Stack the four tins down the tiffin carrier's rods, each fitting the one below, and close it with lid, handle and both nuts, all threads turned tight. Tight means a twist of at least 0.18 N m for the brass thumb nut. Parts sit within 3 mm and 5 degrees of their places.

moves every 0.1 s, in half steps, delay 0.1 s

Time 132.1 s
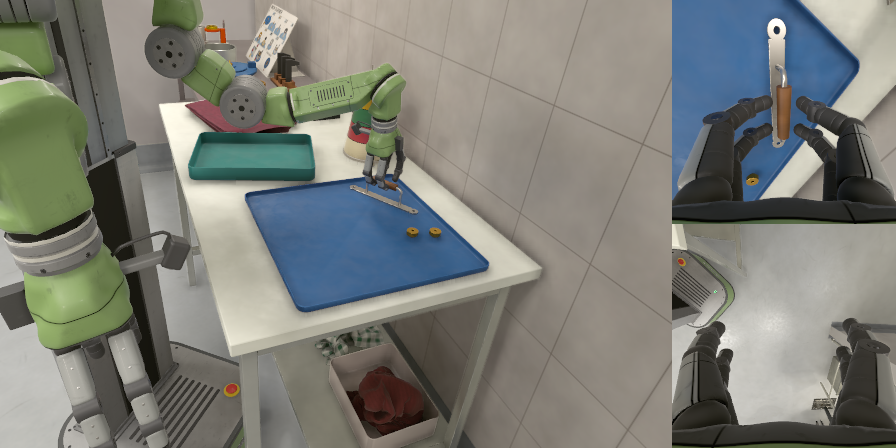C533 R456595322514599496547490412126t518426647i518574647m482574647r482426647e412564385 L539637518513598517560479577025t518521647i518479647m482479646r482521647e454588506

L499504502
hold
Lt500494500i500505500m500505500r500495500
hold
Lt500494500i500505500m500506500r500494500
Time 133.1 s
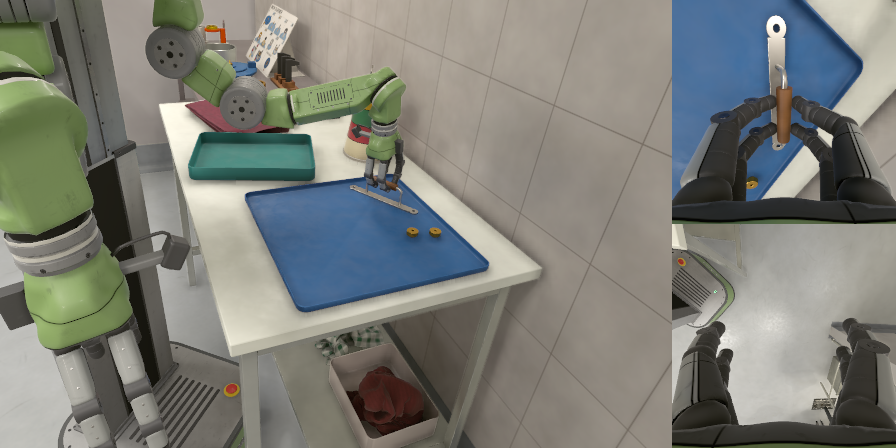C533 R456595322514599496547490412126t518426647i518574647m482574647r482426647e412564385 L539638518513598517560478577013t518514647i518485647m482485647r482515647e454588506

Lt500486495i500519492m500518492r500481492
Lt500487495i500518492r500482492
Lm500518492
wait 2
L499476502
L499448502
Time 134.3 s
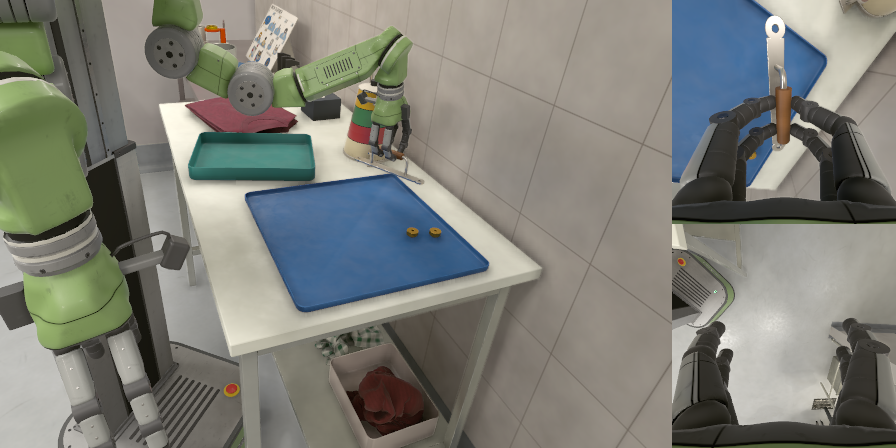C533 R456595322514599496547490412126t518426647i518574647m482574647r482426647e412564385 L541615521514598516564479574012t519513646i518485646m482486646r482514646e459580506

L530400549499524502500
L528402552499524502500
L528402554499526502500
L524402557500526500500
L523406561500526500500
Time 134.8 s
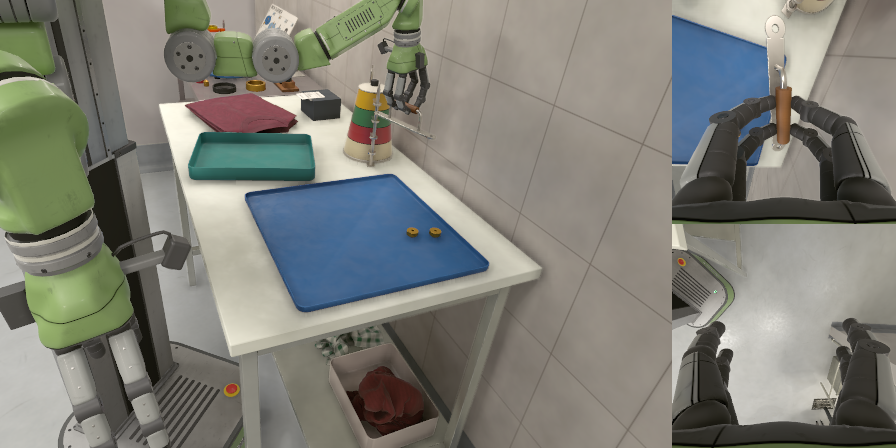C533 R456595322514599496547490412126t518426647i518574647m482574647r482426647e412564385 L550587535515598511581481556012t519513646i518485646m482486646r482514646e472559514

L514416572500528500500
L507426585501528498500
L493446597501530498500
L482464605501530498500
L470480607501528498500
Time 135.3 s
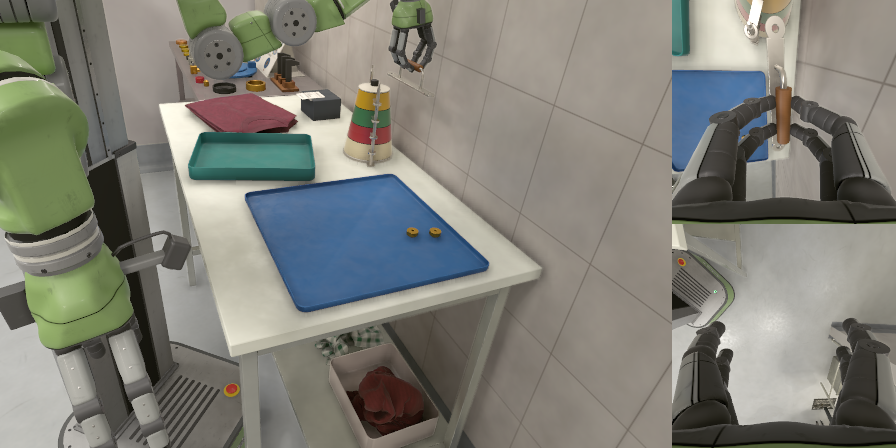C533 R456595322514599496547490412126t518426647i518574647m482574647r482426647e412564385 L551571558518598507592481533012t519513646i518485646m482486646r482514646e477545526

L462490605501526498500
L456496605501526498500
L450498603501526498500
L445498599503526499500
L446500590503524497500
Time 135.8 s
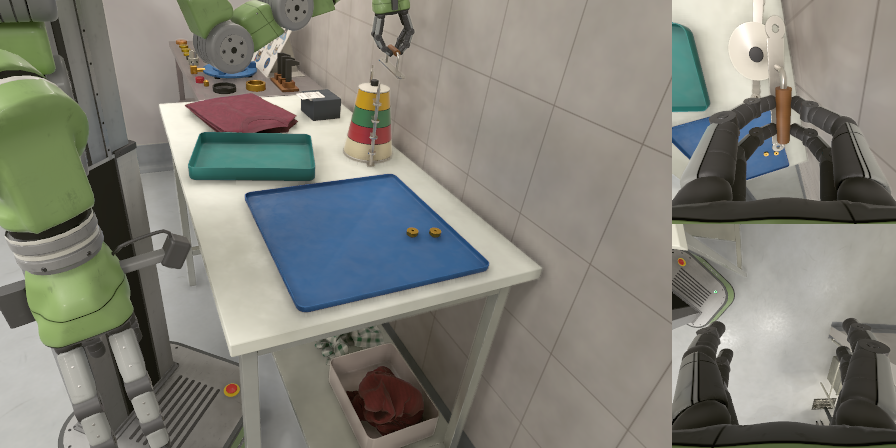C533 R456595322514599496547490412126t518426647i518574647m482574647r482426647e412564385 L540570585520598502597480510012t519513646i518485646m482486646r482514646e472540539

L459512565501518498500
L474520537501510498500
L488516513
L495506502
L497498497502500501500
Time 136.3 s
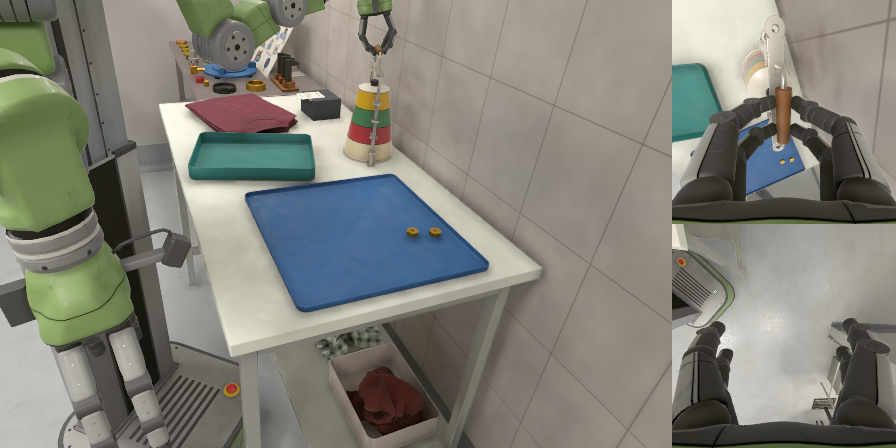C533 R456595322514599496547490412126t518426647i518574647m482574647r482426647e412564385 L534574595521598500598479501012t519513646i518485646m482486646r482514646e470541544

hold
hold
hold
hold
hold
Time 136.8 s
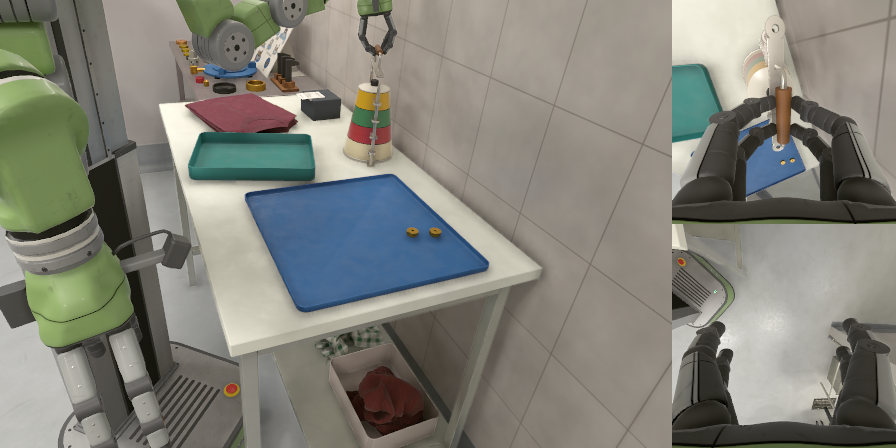C533 R456595322514599496547490412126t518426647i518574647m482574647r482426647e412564385 L534574594521598501598479501012t519513646i518485646m482486646r482514646e470541544

hold
L497494497
hold
L496496499
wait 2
L494508498499500497500
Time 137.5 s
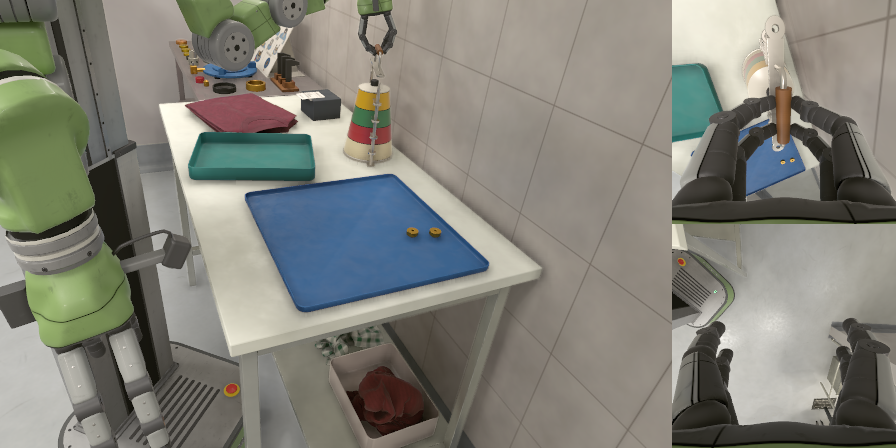C533 R456595322514599496547490412126t518426647i518574647m482574647r482426647e412564385 L534573594521598501598479501012t519513646i518485646m482486646r482514646e470541544

L493516497500500496500
L493520497
L496518499
L498518499
L498516499
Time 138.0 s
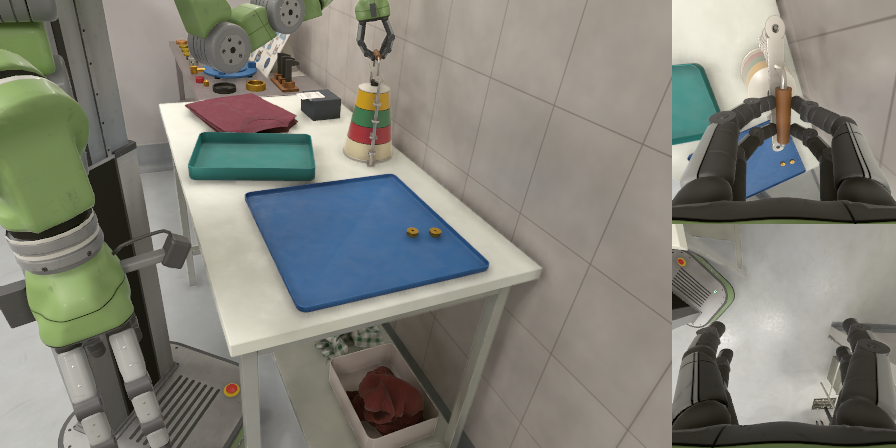C533 R456595322514599496547490412126t518426647i518574647m482574647r482426647e412564385 L533578594523597501597477501012t519513646i518485646m482486646r482514646e468546543

L497520497
L498522495
L498514495
hold
L496498499
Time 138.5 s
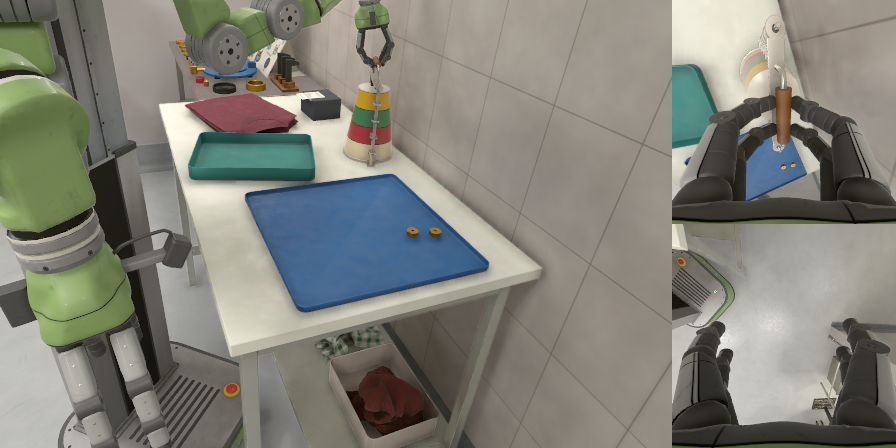C533 R456595322514599496547490412126t518426647i518574647m482574647r482426647e412564385 L533582594523597501597477501012t519513646i518485646m482486646r482514646e468548543

hold
hold
hold
Lt500491496i500514494m500513495r500487495
Lt500497499i500505499m500505499r500495499
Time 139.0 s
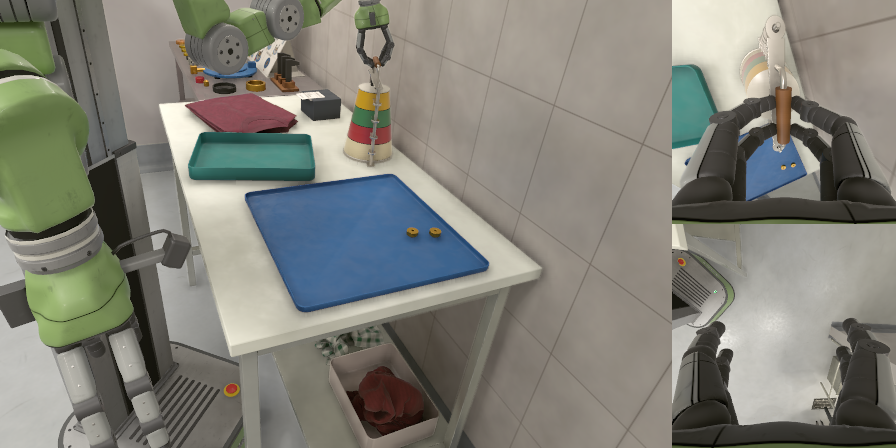C533 R456595322514599496547490412126t518426647i518574647m482574647r482426647e412564385 L533582594523597501597477501012t519513646i518485646m482486646r482514646e468548543

Lt500501500i500499500m500499500r500501500
Lt500501500i500499500m500499500r500501500
Lt500502500i500498500m500498500r500501500
Lt500502500i500498500m500498500r500502500
Lt500504500i500496500m500496500r500504500
Lt500503500i500497500m500497500
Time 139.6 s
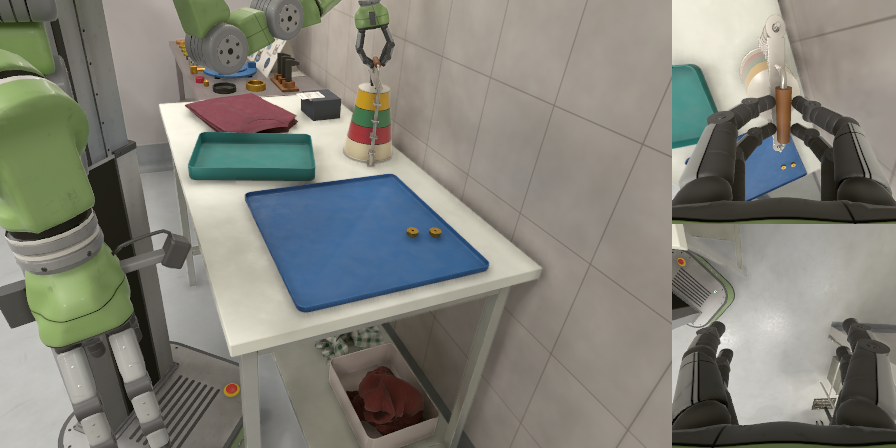C533 R456595322514599496547490412126t518426647i518574647m482574647r482426647e412564385 L533582594523597501597477501018t519516647i518482647m482483647r482517647e468548543

Lt500503500i500499500r500502500
hold
hold
hold
L493478501t500504500i500496500m500496500r500504500
L490454504
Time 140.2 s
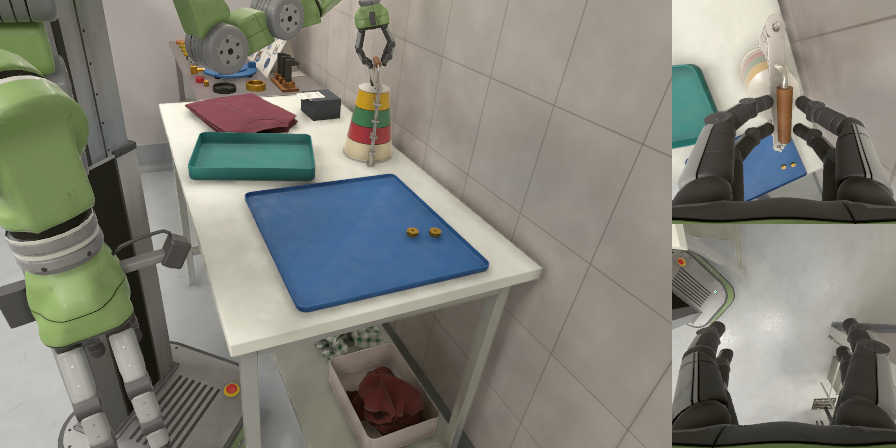C533 R456595322514599496547490412126t518426647i518574647m482574647r482426647e412564385 L533581594522597501597478501024t519521647i518480647m482480647r482520647e468547543

L490430503500496500500m500496500r500504500
L500422489497490501500t500499500i500501500m500501500r500499500
L527446459495480502500t500494498i500508498m500507498r500492498
L554482431495472502500t500497500i500503500m500503500r500497500
L564512416493468501500t500496499i500505499m500505499r500495499
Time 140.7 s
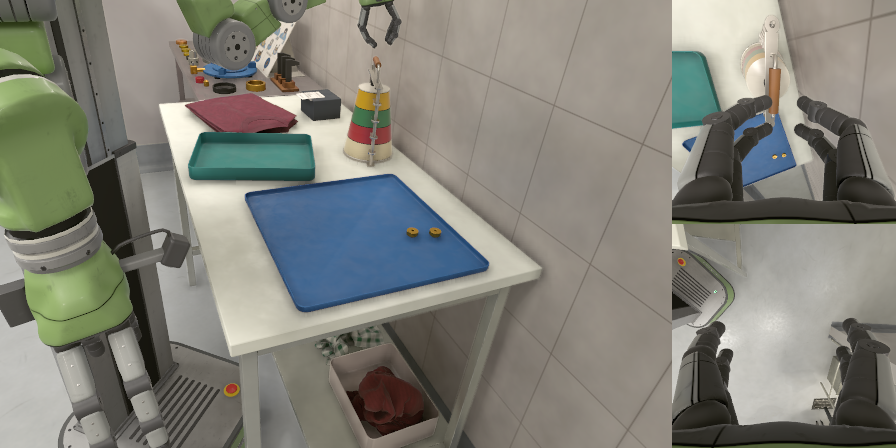C533 R456595322514599496547490412126t518426647i518574647m482574647r482426647e412564385 L536567589522598501597478511023t519520646i518481646m482480646r482519646e470539543

L562522411494466500500t500493498i500510497m500510497r500490497
L553532411493466497500t500501500i500499500m500499500r500501500
L548538414494466493500i500496501r500504501
L541546413493466491500t500504502m500494502
L540550412493466491500
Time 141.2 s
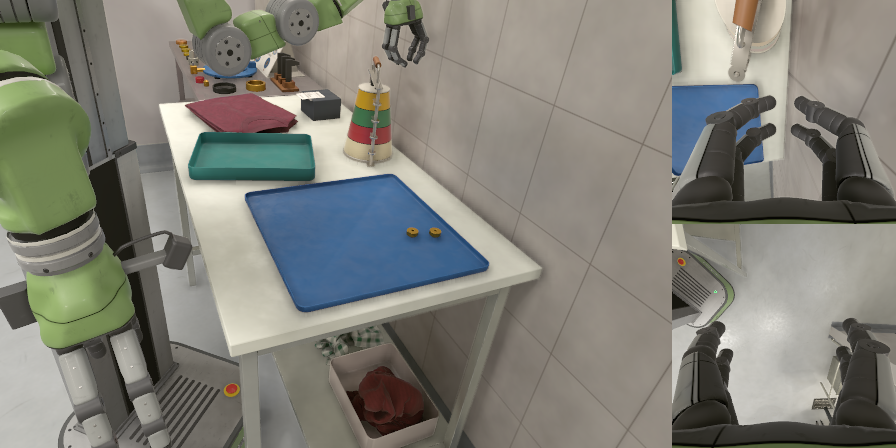C533 R456595322514599496547490412126t518426647i518574647m482574647r482426647e412564385 L553576565524597503587477544022t519520646i518481646m482481646r482519646e477551531

L536552411493468491500
L534552410492468493500
L532552409491466494500
L528552408491466496500
L525552406490468498500
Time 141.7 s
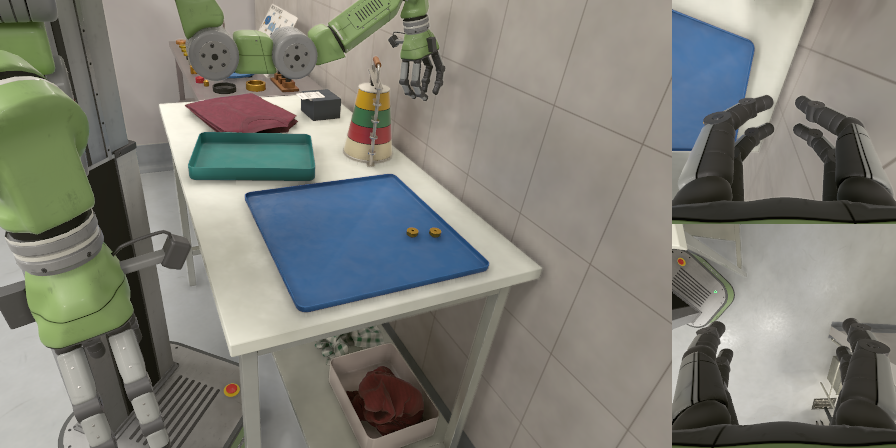C533 R456595322514599496547490412126t518426647i518574647m482574647r482426647e412564385 L561589543528596504570476567023t519520647i518480646m482480646r482520646e478563521

L520552407491468501500
L518552406490466504500
L515550405490466509500
L513550404488468513500e518500462
L508552404488468513500
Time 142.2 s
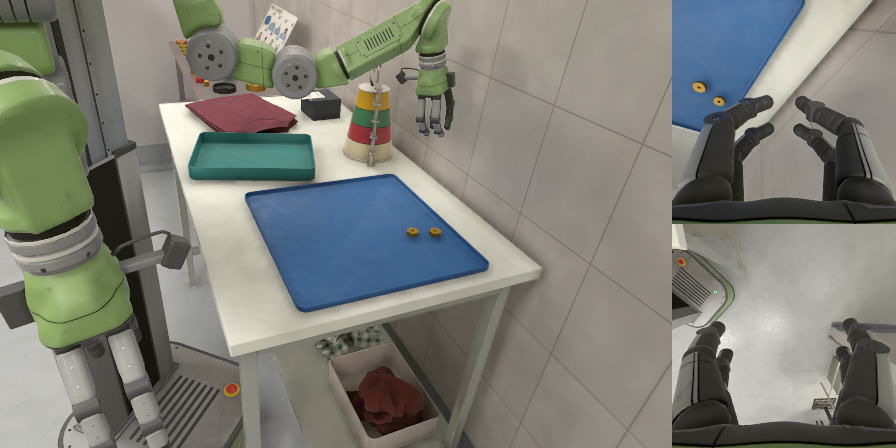C533 R456595322514599496547490412126t518426647i518574647m482574647r482426647e412564386 L567604516521598504546487588023t519520647i518480646m482480646r482520646e482571509

L504552405490466513500
L500552403492466514500
L498550404492466514500
L495552405493466512500
L491558410493468512500
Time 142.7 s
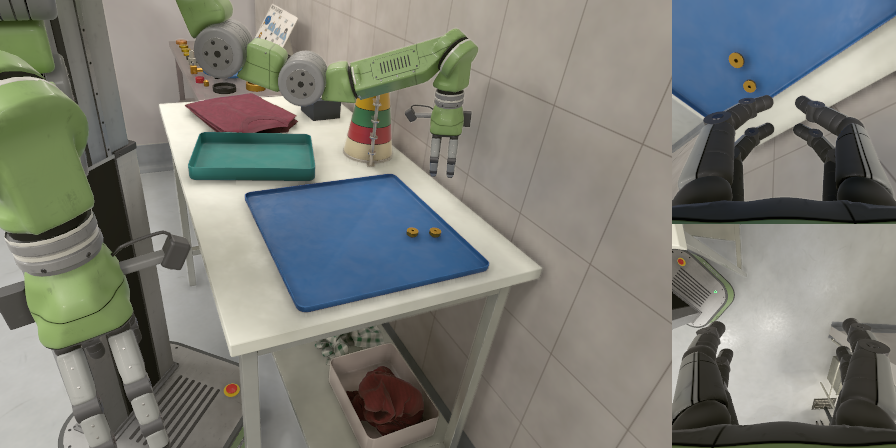C533 R456595322514599496547490412126t518426647i518574647m482574647r482426647e412564386 L567617493509600502521496598023t519520647i518480646m482480646r482520646e486571500

L489564420496472511500
L491572442497478507500
L492578467498486506500
L494568487
L498552499
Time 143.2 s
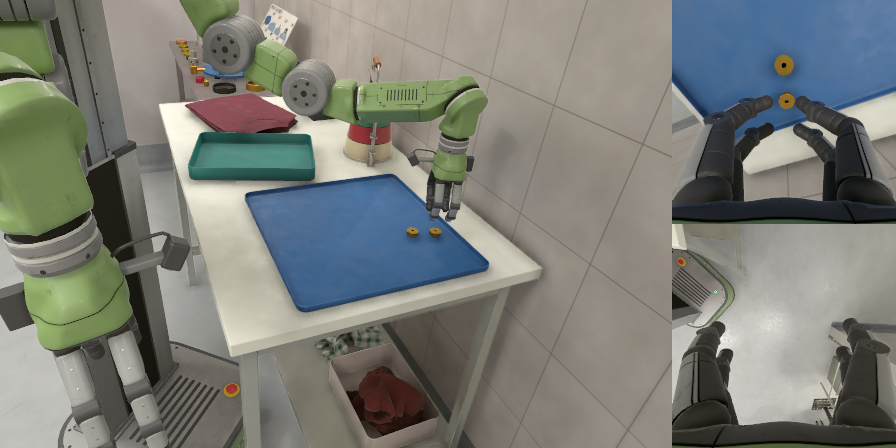C533 R456595322514599496547490412126t518426647i518574647m482574647r482426647e412564386 L565637477499600501501499600023t519520647i518480646m482480646r482520646e490574493

L499528502
L499508504499500497500
hold
hold
L497498501
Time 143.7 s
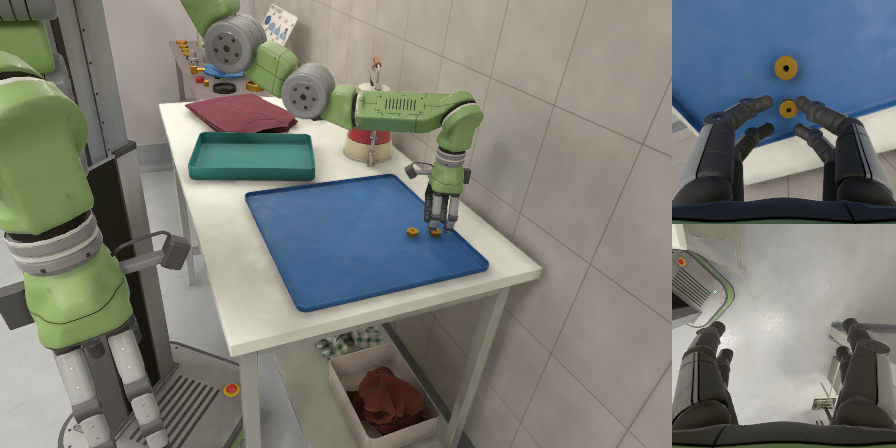C533 R456595322514599496547490412126t518426647i518574647m482574647r482426647e412564386 L566641477500600500501500600023t519520647i518480646m482480646r482520646e490575493

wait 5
L499500504
hold
L499498504
hold
hold
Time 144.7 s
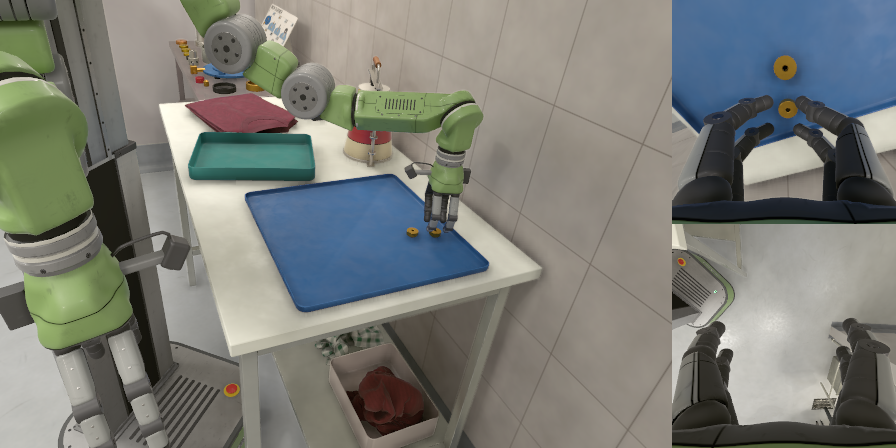C533 R456595322514599496547490412126t518426647i518574647m482574647r482426647e412564386 L566641477500600500501500600023t519520647i518480646m482480646r482520646e489575493

L500508504t500497500i500502500m500502500r500498500
L501516509t500497499i500503499m500503499r500497499
L501520509499500502500t500492497i500510497m500510497r500490497
L500520506t500499500i500501500m500501500r500499500
L499520504t500495498i500506498m500506498r500494498
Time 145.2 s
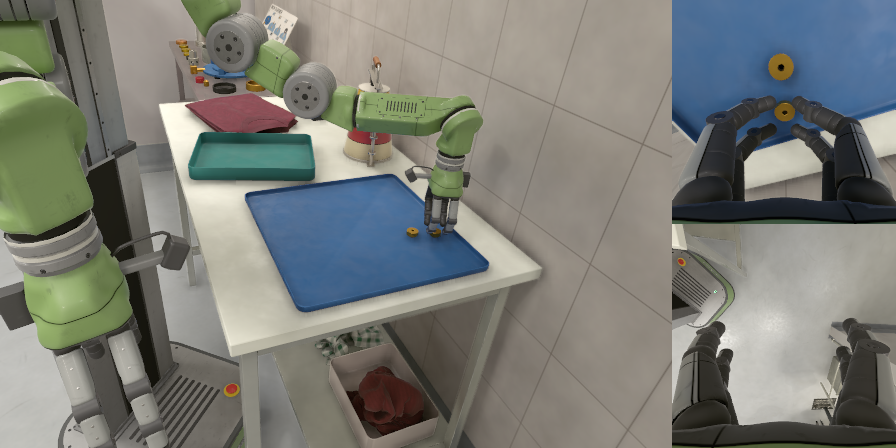C533 R456595322514599496547490412126t518426647i518574647m482574647r482426647e412564386 L566645478499600500502500600011t519514645i518486645m482486645r482514645e491575493

L499518502t500503502i500497502m500497502r500503502
L497512501t500502501
Li500497502
hold
Lt500497500i500503500m500503500r500497500
Lt500495500i500505500m500505500r500495500
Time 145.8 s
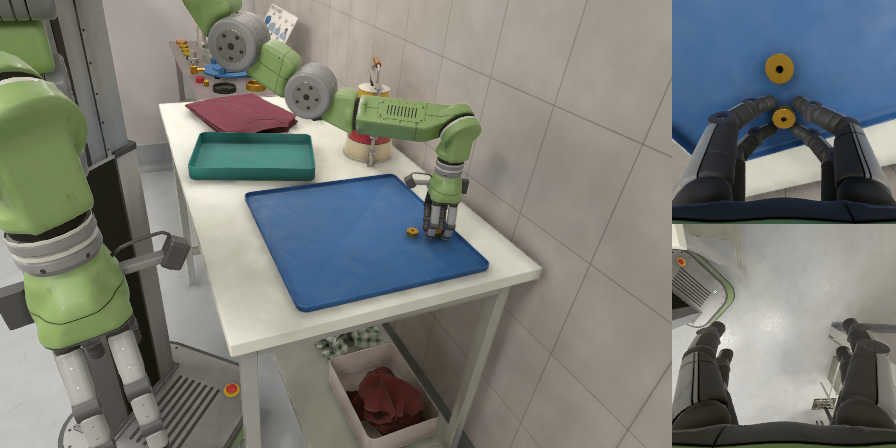C533 R456595322514599496547490412126t518426647i518574647m482574647r482426647e412564386 L566648478500600500502500600015t519516647i518484647m482484647r482516647e491575493

Lt500495500i500505500m500505500r500495500
Lt500495500i500505500m500505500r500495500
Lt500495500i500505500m500505500r500495500
Lt500495500i500505500m500505500r500495500
Lt500495500i500506500m500506500r500495500
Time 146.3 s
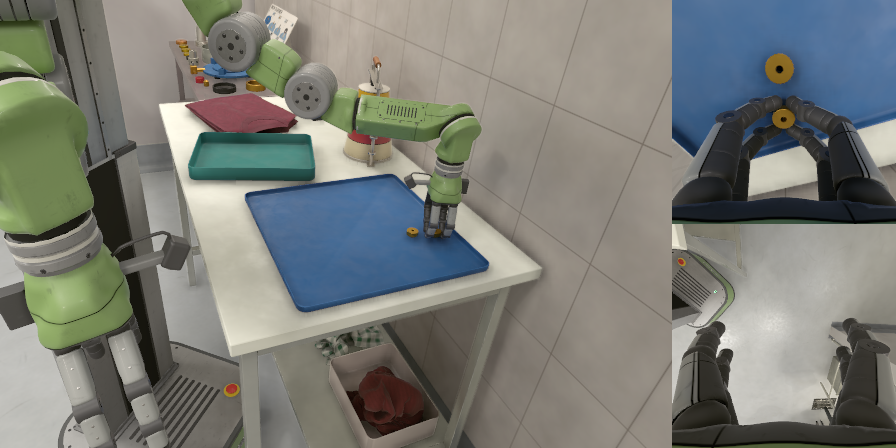C533 R456595322514599496547490412126t518426647i518574647m482574647r482426647e412564386 L566648479500600500502500600001t519508647i518491647m482491647r482509647e491575493

Lt500498499i500504498m500504498r500497498
Lt500494497i500511495m500510495r500490495
Lt500489493i500517490m500517490r500483490
Lt500485493i500521490m500520490r500479490
hold
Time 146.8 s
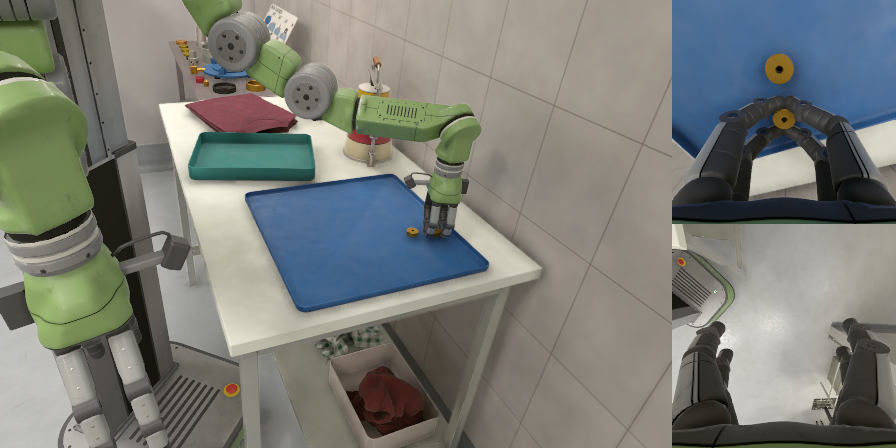C533 R456595322514599496547490412126t518426647i518574647m482574647r482426647e412564386 L566648479500600500502500600000t519506646i518494646m482494646r482506645e491575493

Lr500481491
Li500519490
hold
L497494501
L497474501
L499450504
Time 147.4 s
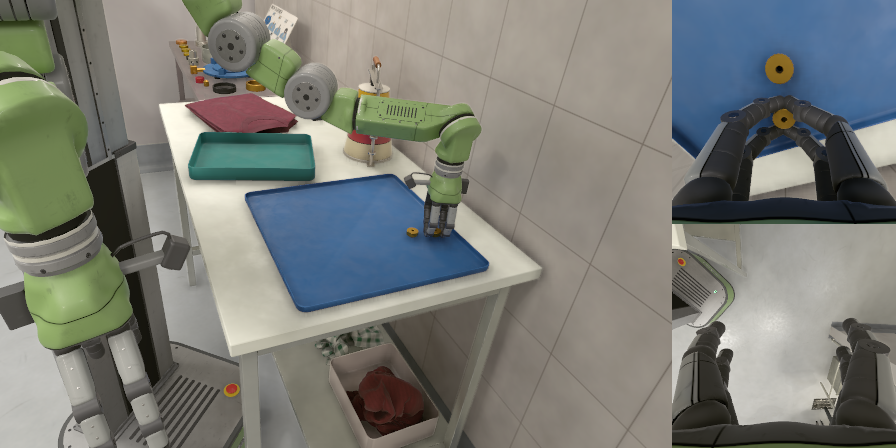C533 R456595322514599496547490412126t518426647i518574647m482574647r482426647e412564386 L566648479500600500502500600000t519505646i518495646m482494646r482505646e491575493

L498424514501504498500
L500408532502508494500
L498410558504516491500
L496418578506522490500
L494426590509526489500
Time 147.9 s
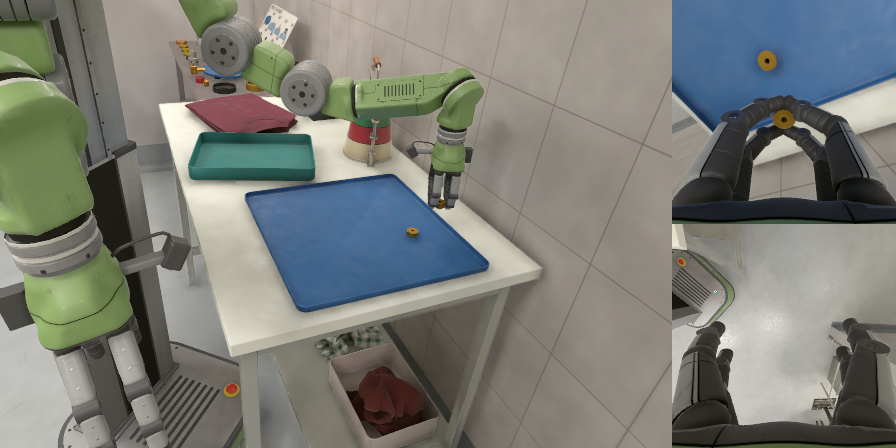C533 R456595322514599496547490412126t518426647i518574647m482574647r482426647e412564386 L566627487505600502510498600000t519505646i518495646m482494646r482505646e487575498

L493426592510526487500
L491428591512526487500
L487428590512526487500
L484428588511528489500
L480426587513526490500
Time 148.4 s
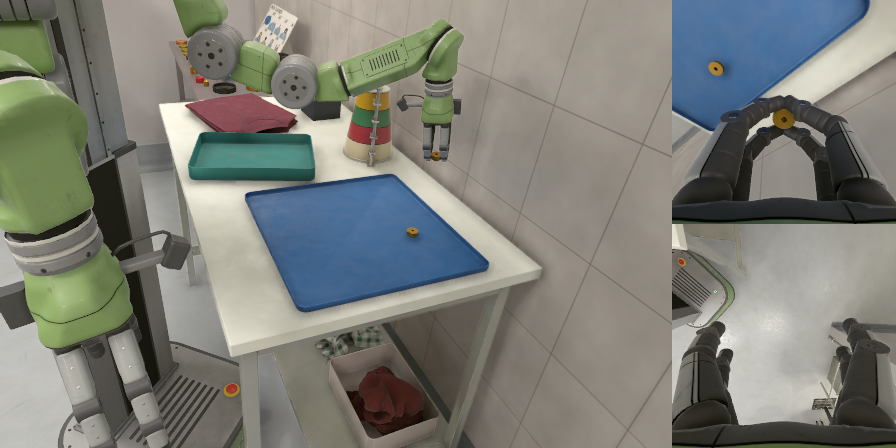C533 R456595322514599496547490412126t518426647i518574647m482574647r482426647e412564386 L565610508517598507529488595000t519505646i518495646m482494646r482505646e481574505

L477426588513526488500
L474428586513526488500
L471428583515526489500
L469428582515524491500
L466432583515524495500
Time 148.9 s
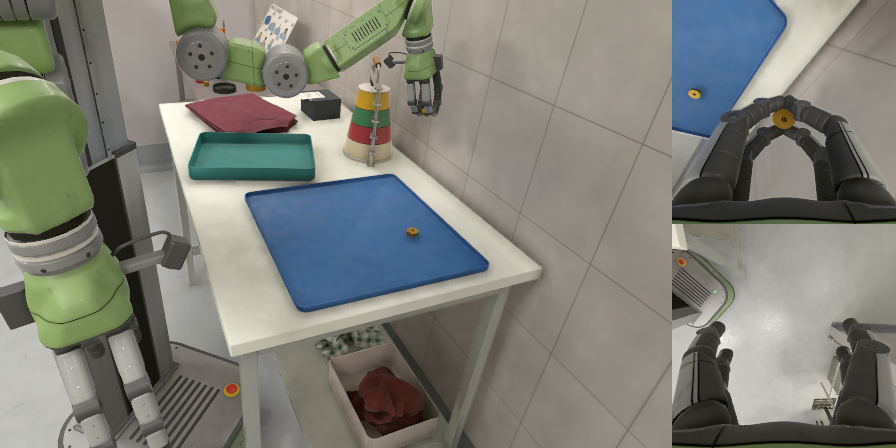C533 R456595322514599496547490412126t518426647i518574647m482574647r482426647e412564386 L559590532531594513551473582000t519505646i518495646m482494646r482505646e474569514

L462438584513524499500
L453450585511524504500
L448460587507524509500
L442472585504524517500
L443480576502522522500
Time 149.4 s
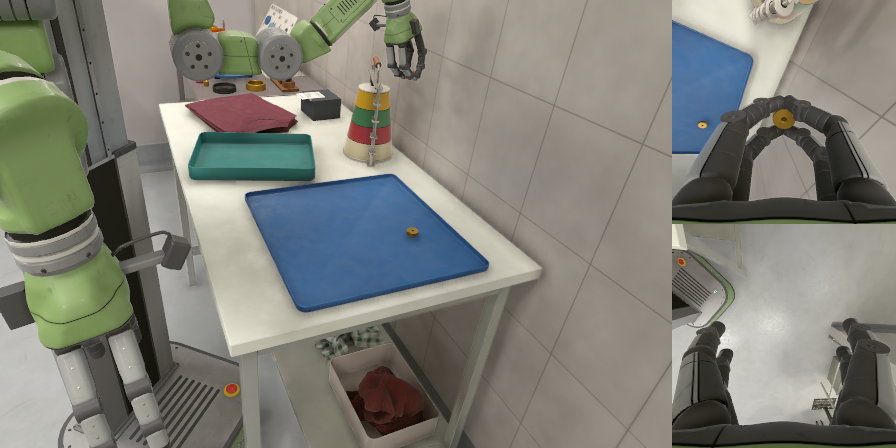C533 R456595322514599496547490412126t518426647i518574647m482574647r482426647e412564385 L549577552532594514566467568000t519505646i518495646m482494646r482505646e470563521

L452490560500518522500
L464496541500512517500
L479498520501506509500
L491498505500502504500
hold
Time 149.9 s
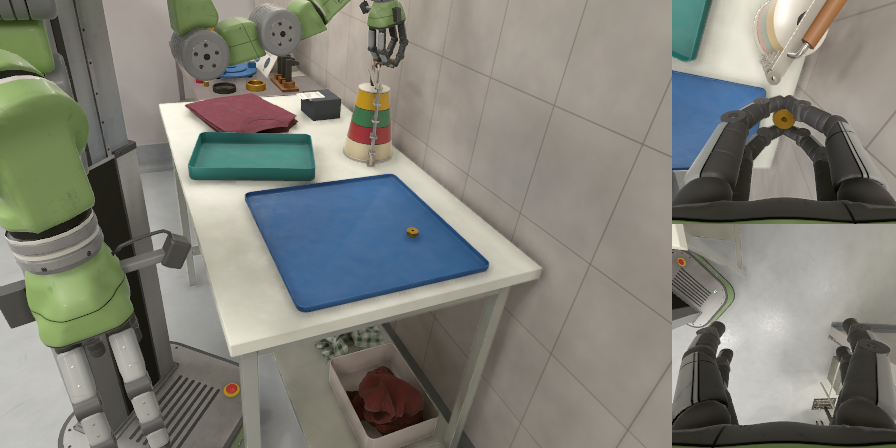C533 R456595322514599496547490412126t518426647i518574647m482574647r482426647e412564385 L538575566519598510579478557000t519505646i518495646m482494646r482505646e468552527

hold
hold
hold
L493506508498500506500
L489514517492500514500
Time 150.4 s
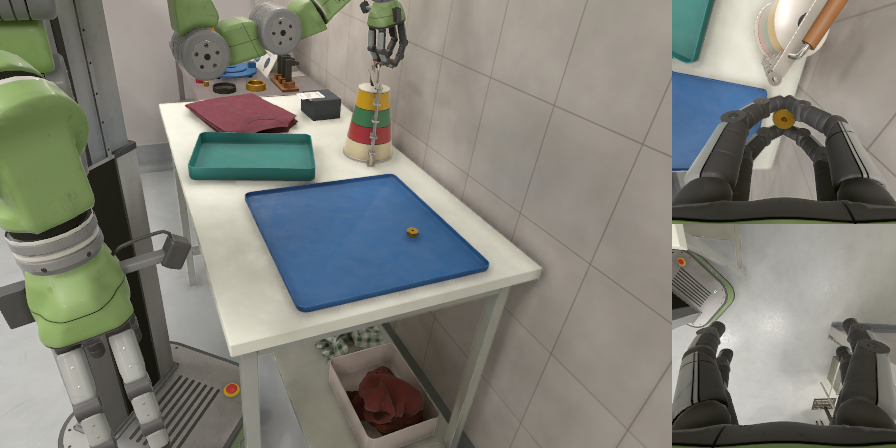C533 R456595322514599496547490412126t518426647i518574647m482574647r482426647e412564385 L538575566517598510579480558000t519505646i518495646m482494646r482505646e469552527

L486522524489500522500
L483528526486500524500
L485536520491500518500
L490538513494500510500
L494534504
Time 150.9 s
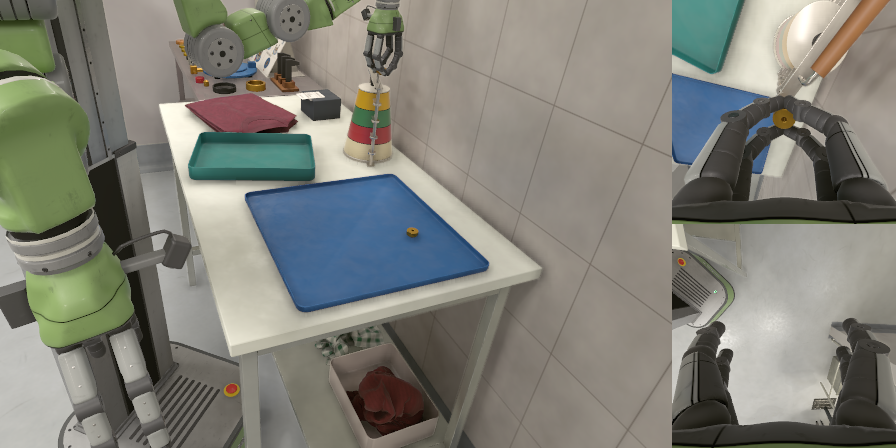C533 R456595322514599496547490412126t518426647i518574647m482574647r482426647e412564385 L535584571501600500581499558000t519505646i518495646m482494646r482505646e473547532

L496524500e498510499
L496520499e497508497
L496516499e499506497
L498510499e499504497
hold
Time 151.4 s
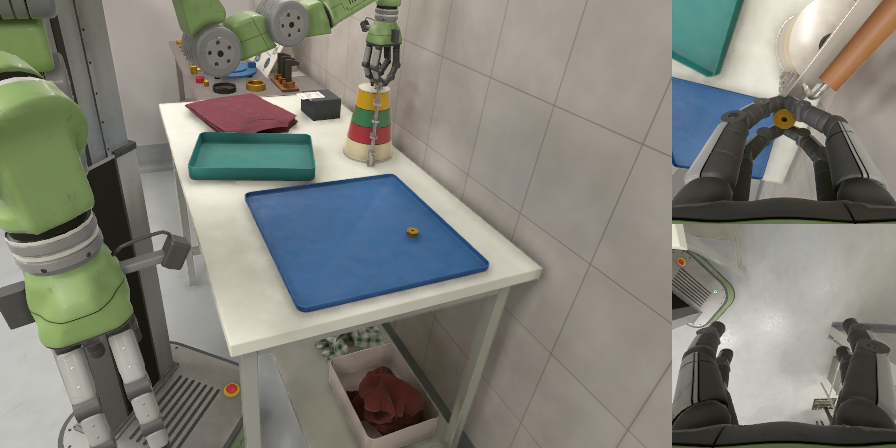C533 R456595322514599496547490412126t518426647i518574647m482574647r482426647e412564386 L534589571500600500581500558000t519503646i518497645m482495646r482505646e472549532

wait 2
Lt499491495i500514493m500517492r500484492
hold
Lt499493496i500511494m500514493r500487493
Lt499492496i500512494m500515493r500486493
Lt499493497i500511495m500514494r500487494
Lt500497498i500506497m500508496r500492496
Lt500505500i500496500m500498499r500502499
Lt500511501i500489501m500492500r500509500
Lt499512502i500488502m500491501r500509501
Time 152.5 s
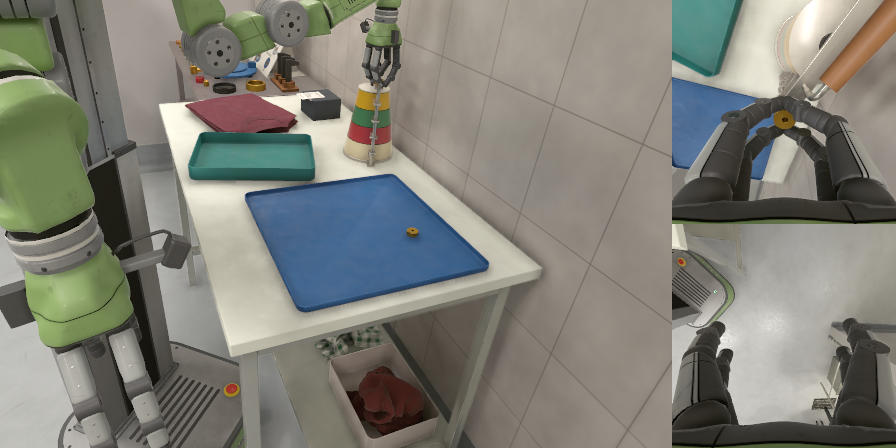C533 R456595322514599496547490412126t518426647i518574647m482574647r482426647e412564386 L534589571500600500581500558000t519505645i518496645m482493646r482507646e472549532

Lt499511502i500488502m500493501r500508502
Lt500504501i500493501r500504501
Li500498500
Lt500498500i500501500
hold
hold
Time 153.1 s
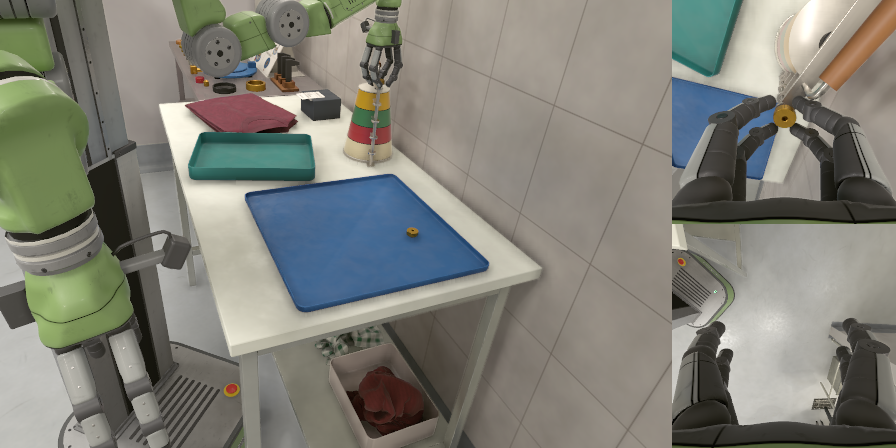C533 R456595322514599496547490412126t518426647i518574647m482574647r482426647e412564386 L535589571501600500581499558014t518515647i518484647m482485647r482515647e472549532

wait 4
L497498497
hold
hold
hold
L497478501t500501500m500499500
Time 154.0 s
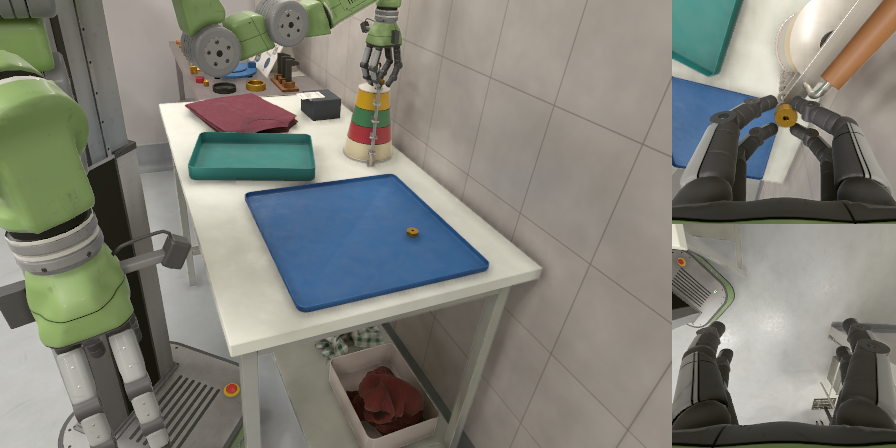C533 R456595322514599496547490412126t518426647i518574647m482574647r482426647e412564386 L534589571500600500581499558014t518515647i518485647m482485647r482515647e472549531

L498452499
L503426493501502498500
L508418480502504494500t500502500i500498500m500498500r500502500e509458493
L524442451505508487500t500504500i500495500m500495500r500505500e501492477
L539480425507514481500
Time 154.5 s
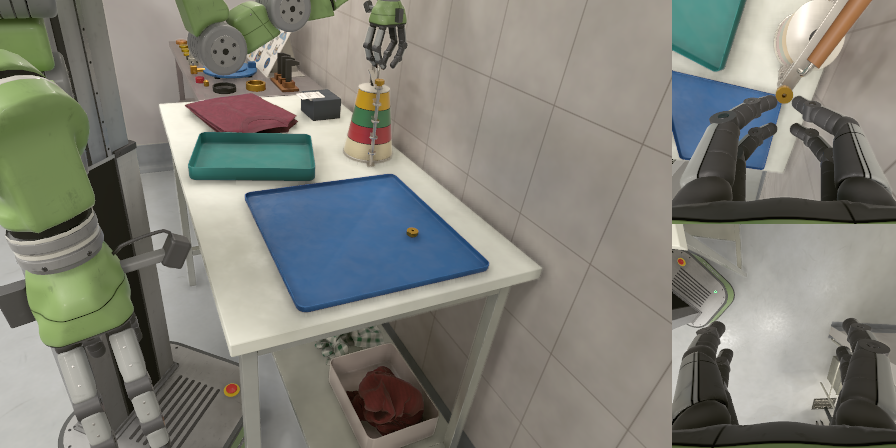C533 R456595322514599496547490412126t518426647i518574647m482574647r482426647e412564385 L537574566505600502583494556018t518517647i518483647m482483647r482517647e472541529

L547510411509518478500m500497500
L547522409508518475500
L545534410507516473500
L541542413505516472500
L539552419504518474500
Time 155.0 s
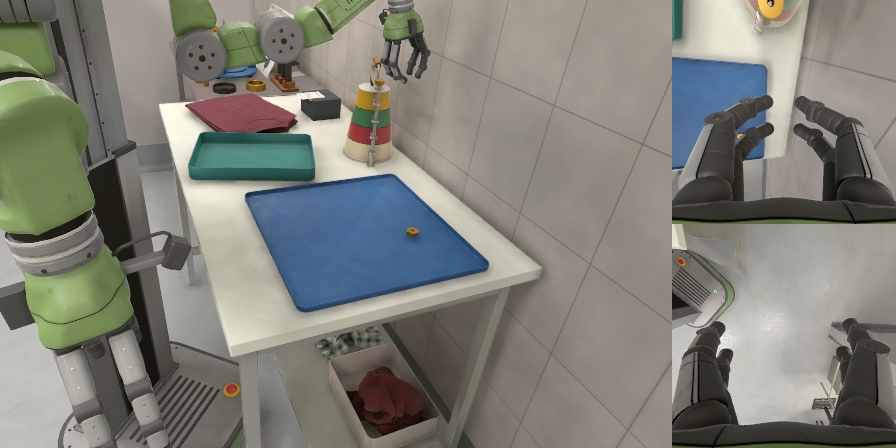C533 R456595322514599496547490412126t518426647i518574647m482574647r482426647e412564385 L551580543528596507586472542023t518520647i518480647m482480647r482520647e470560518

L538556421504518474500
L534558417505516478500
L529560412504516484500
L523560412505516493500
L514560411504516500500
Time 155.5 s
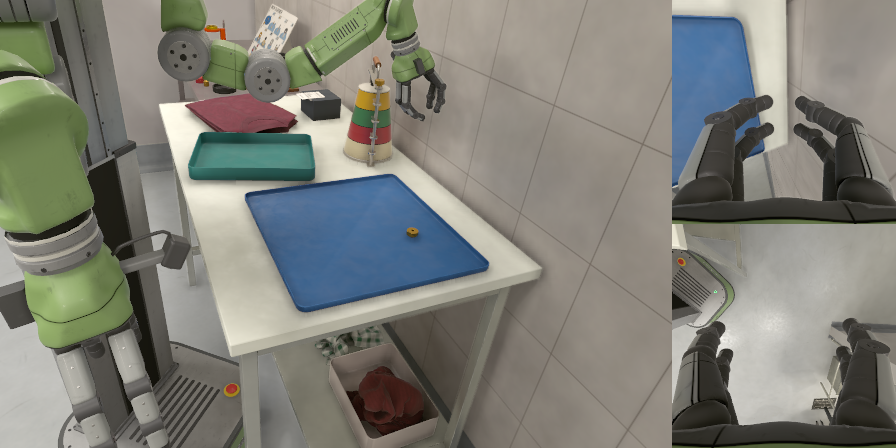C533 R456595322514599496547490412126t518426647i518574647m482574647r482426647e412564385 L560596521543590506586457527023t518520647i518480647m482480647r482520647e465576509

L506558410503516508500
L497558410501516518500
L490558412502516527500
L484558412501516530500
L479560412500518532500
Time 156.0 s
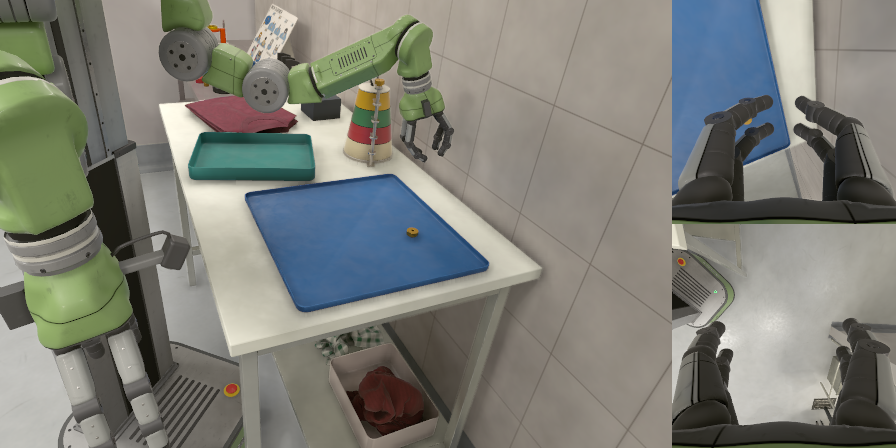C533 R456595322514599496547490412126t518426647i518574647m482574647r482426647e412564385 L559612497527596504595473513023t518520647i518480647m482480647r482520647e469576502

L478560416500518532500
L476564421498516532500
L476568430498514527500
L481576451496510520500
L488580471497506512500
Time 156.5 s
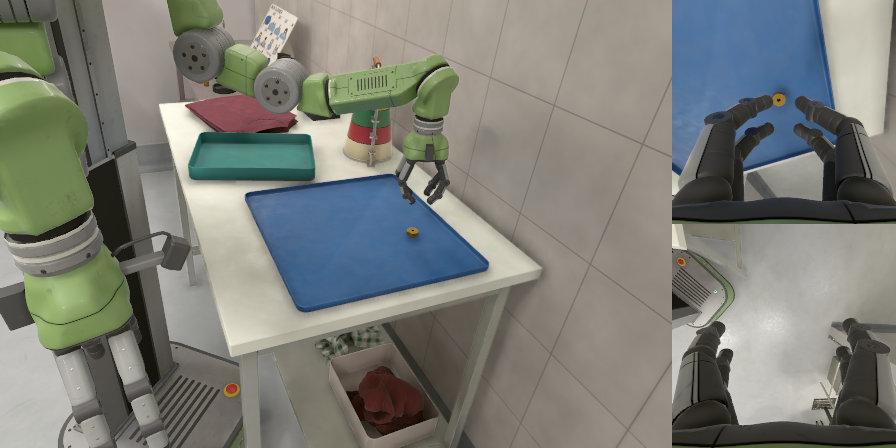C533 R456595322514599496547490412126t518426647i518574647m482574647r482426647e412564386 L553628479503600501600497500023t518520647i518480647m482480647r482520647e476574496

L492570488
L496552499
L497528503
hold
hold
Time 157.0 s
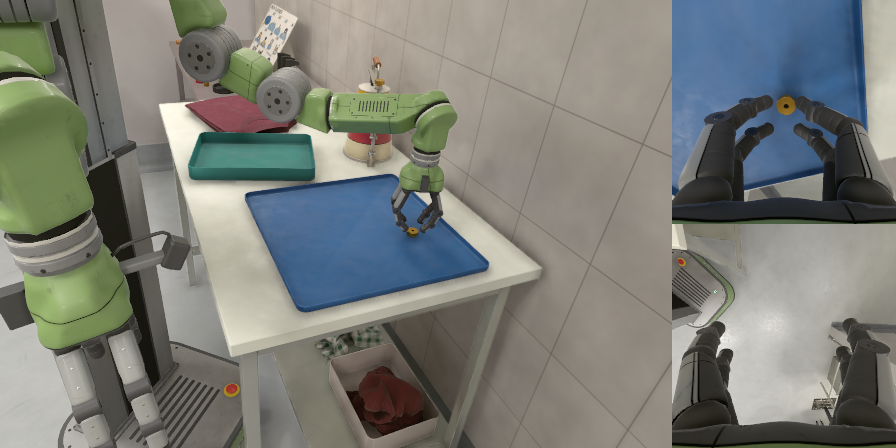C533 R456595322514599496547490412126t518426647i518574647m482574647r482426647e412564386 L552641476500600500600500499023t518520647i518480647m482480647r482520647e477578494

hold
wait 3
L499498504
hold
hold
L499500502
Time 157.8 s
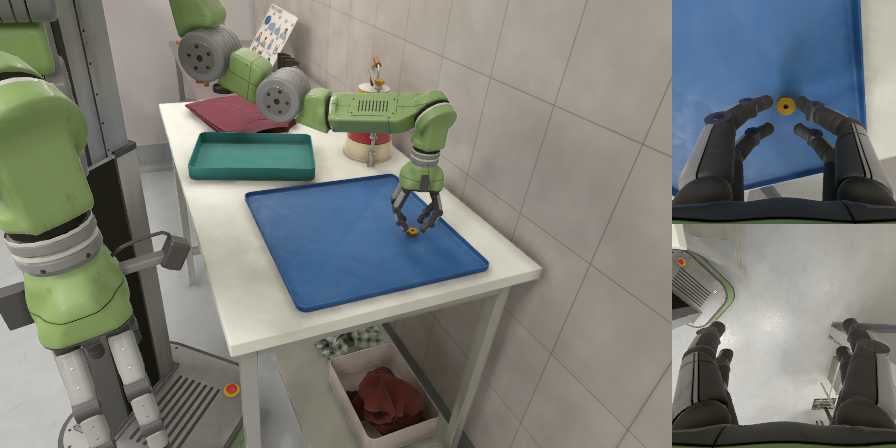C533 R456595322514599496547490412126t518426647i518574647m482574647r482426647e412564386 L552641476500600500600500499023t518520647i518480647m482480647r482520647e477579494

hold
L499500502t500497500i500504500m500503500r500496500
L500506504t500496498i500506498m500505498r500495498
L501514507t500491497i500512496m500511496r500489496
L501520507t500499500i500501500m500501500r500499500
L500520504
L499518502
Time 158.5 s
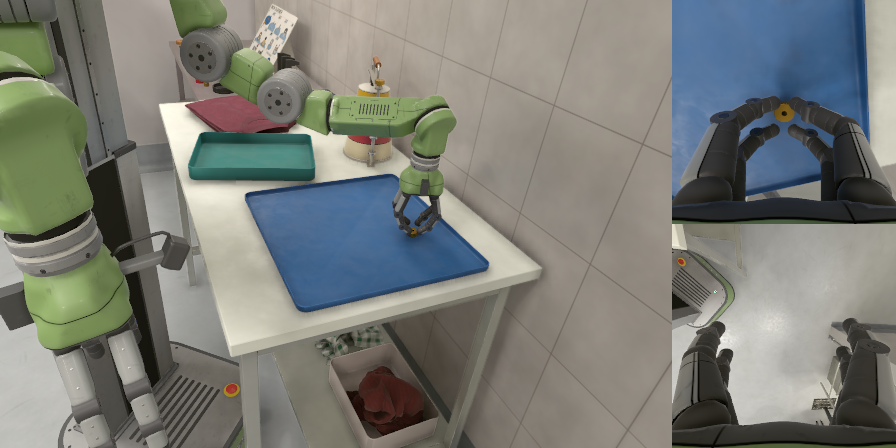C533 R456595322514599496547490412126t518426647i518574647m482574647r482426647e412564386 L553645477500600500600500499010t518514646i518487645m482486645r482514645e477579494

L497518501
L497512501
L497504501
hold
Lt500497500i500503500m500502500r500497500
Lt500495500i500505500m500505500r500495500
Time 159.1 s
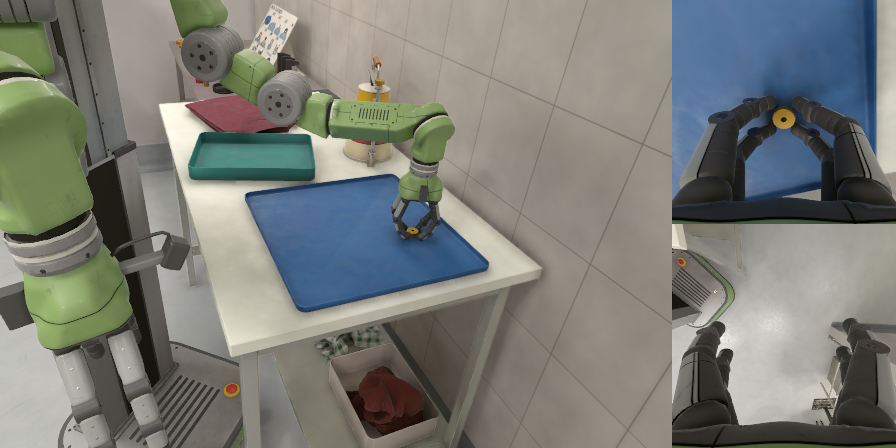C533 R456595322514599496547490412126t518426647i518574647m482574647r482426647e412564386 L553648477500600500600500499015t518516647i518484647m482484646r482516647e477580494

Lt500495500i500505500
Lt500495500i500506500m500505500r500495500
Lt500495500i500506500m500505500r500495500
Lt500495500i500506500m500505500r500495500
Lt500495500i500505500m500505500r500495500
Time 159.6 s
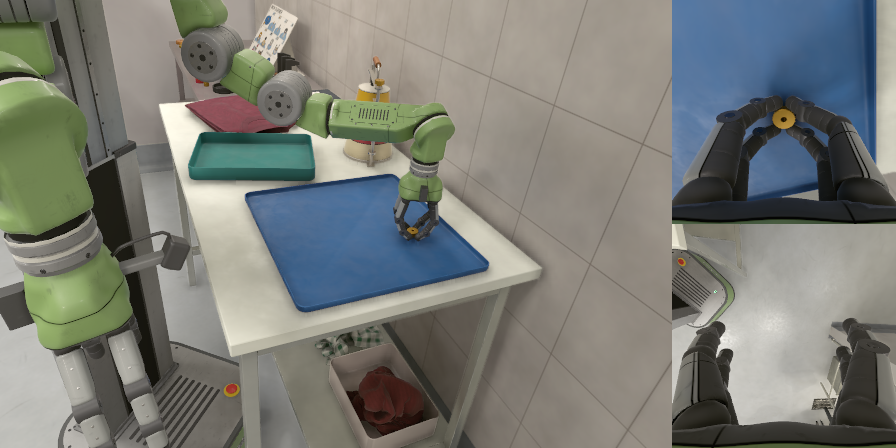C533 R456595322514599496547490412126t518426647i518574647m482574647r482426647e412564386 L553648477500600500600500499000t518508647i518492647m482491647r482509647e477580494

Li500501500m500505500r500495500
Lt500495497i500508496m500507496r500493496
Lt500491494i500516492m500514492r500486492
Lt500487492i500521488m500519489r500481489
Lt500485493i500522489m500520490r500480490
